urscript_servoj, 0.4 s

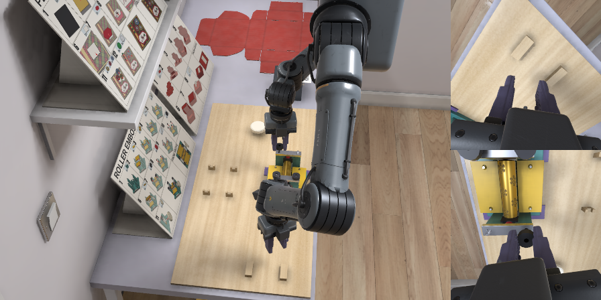R joints -15 21 -48 110 -25 -83 -24, 171 -57 151, 0 0 -100, 99 17 0, 22. L joints -2 63 -64 112 -31 -46 -139, 153 305 117, 0 0 -100, 87 50 0, 32. Torso joints 786. Base. Camera 108 1310 1498, 12 -70 -71, -99 -14 -3
servoj([-0.2595, 0.3738, -0.8343, 1.9123, -0.4383, -1.4522, -0.4140]) # right
rq_move(195) # right
servoj([-0.0341, 1.1048, -1.1132, 1.9466, -0.5453, -0.8039, -2.4239]) # left
rq_move(167) # left
set_torso([0.786])
set_base([0.000, 0.000, 0.0000])

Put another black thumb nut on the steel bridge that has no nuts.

servoj([-0.2327, 0.3890, -0.8662, 1.8828, -0.4232, -1.4240, -0.3984]) # right
rq_move(255) # right
set_base([0.000, 0.000, 0.0001])
